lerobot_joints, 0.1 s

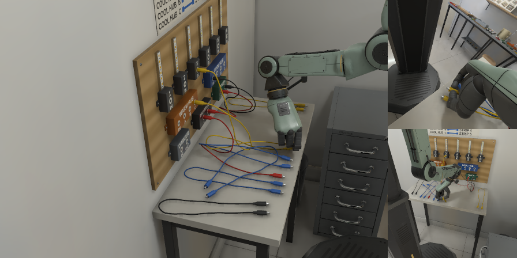R joints -9 -1 77 20 -102 -126, 320 87 26, -3 -16 -99, -74 67 -9, 0, tips 21 45 128, 24 69 130, 8 54 76, -14 52 67. Torso joints 820. Base. Camera -223 1052 780, 61 -59 -53, -72 -69 -6
{"j1.pos": -9.0, "j2.pos": -0.7, "j3.pos": 77.1, "j4.pos": 20.5, "j5.pos": -101.9, "j6.pos": -126.4, "grip.pos": 0, "thumb_x.pos": 21.2, "thumb_y.pos": 44.5, "thumb_z.pos": 127.7, "index_x.pos": 24.4, "index_y.pos": 68.5, "index_z.pos": 130.3, "middle_x.pos": 8.4, "middle_y.pos": 53.8, "middle_z.pos": 75.9, "ring_x.pos": -13.8, "ring_y.pos": 51.7, "ring_z.pos": 67.2, "t1.pos": 819.8, "forward.pos": 0.0, "left.pos": 0.0, "turn_left.pos": 0.0}

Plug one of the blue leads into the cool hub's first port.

{"j1.pos": -1.5, "j2.pos": 4.2, "j3.pos": 70.4, "j4.pos": 22.8, "j5.pos": -102.2, "j6.pos": -125.9, "grip.pos": 0, "thumb_x.pos": 24.9, "thumb_y.pos": 62.4, "thumb_z.pos": 117.7, "index_x.pos": 28.5, "index_y.pos": 50.5, "index_z.pos": 118.3, "middle_x.pos": 8.4, "middle_y.pos": 53.4, "middle_z.pos": 76.2, "ring_x.pos": -13.7, "ring_y.pos": 50.9, "ring_z.pos": 67.8, "t1.pos": 819.8, "forward.pos": 0.1, "left.pos": 0.0, "turn_left.pos": 0.0}
